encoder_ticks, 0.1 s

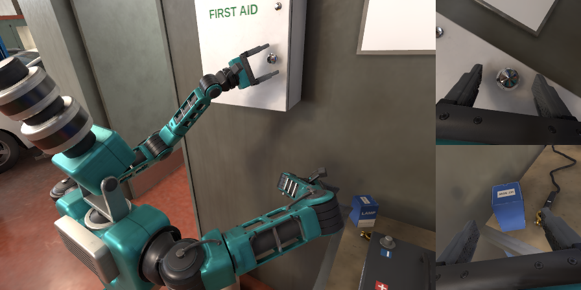R joints 98 37 -121 80 -144 83 114, 630 -398 1011, 52 -74 -42, -82 -57 0, 94. L joints 92 -7 -39 65 25 -36 135, 619 -129 1482, 75 -61 26, 1 -38 -92, 76. Torso joints 227. Camera -145 -483 1618, 70 55 -46, 58 -81 -9
3158,2474,674,2963,406,2995,3344,94,3100,1968,1603,2785,2337,1634,3580,76,227

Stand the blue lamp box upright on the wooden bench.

3158,2474,674,2963,406,2996,3344,94,3051,2001,1618,2929,2303,1550,3610,94,227
